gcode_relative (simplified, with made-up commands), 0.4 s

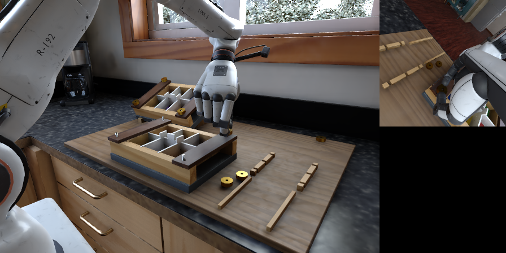R 585 2 90, 1 -1 -100, -87 -50 0, 7, tips 24 46 155, 25 87 157, 9 62 91, -14 59 81, -31 59 73. Base. Camera 76 -391 334, 65 68 -33, 72 -70 -3

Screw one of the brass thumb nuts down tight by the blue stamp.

G91 G1 X1.9 Y0.0 Z-0.1 A-0.1 B-0.3 C-44.0 S0.0
M100 (thumb) 0.2 1.0 -1.1
M100 (index) 0.1 -0.9 -1.2
M100 (middle) 0.0 1.8 -1.6
M100 (ring) -0.9 1.7 -1.6
